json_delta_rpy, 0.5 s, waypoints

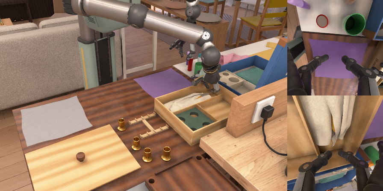R 676 63 864, -14 43 -89, -96 18 23, 13, tips 0 -16 145, 23 97 133, 0 15 147, -23 101 130. L 452 161 925, -2 -9 -100, 97 -26 0, 30, tips 0 25 144, 23 -102 129, 0 -23 147, -23 -102 129. Base. Camera 1177 -901 1505, -58 60 -55, 72 70 0

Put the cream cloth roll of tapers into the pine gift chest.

{"right": {"position": {"x": 0.1, "y": 2.9, "z": -14.9}, "rotation": {"roll": -0.5, "pitch": 0.0, "yaw": 0.0}, "thumb": {"thumb_x": 0.0, "thumb_y": 0.1, "thumb_z": 0.0}, "index": {"index_x": 0.0, "index_y": 4.7, "index_z": -2.9}, "middle": {"middle_x": 0.0, "middle_y": -0.1, "middle_z": 0.0}, "ring": {"ring_x": 0.0, "ring_y": 4.6, "ring_z": -5.0}}, "left": {"position": {"x": -0.1, "y": 0.2, "z": -0.1}, "thumb": {"thumb_x": 0.0, "thumb_y": 0.1, "thumb_z": -0.1}, "index": {"index_x": 0.0, "index_y": -0.2, "index_z": 0.1}, "middle": {"middle_x": 0.0, "middle_y": -0.1, "middle_z": -0.1}, "ring": {"ring_x": 0.0, "ring_y": 0.0, "ring_z": 0.1}}, "base": {"forward": 0.0, "left": -0.1, "turn_left": 0.0}}
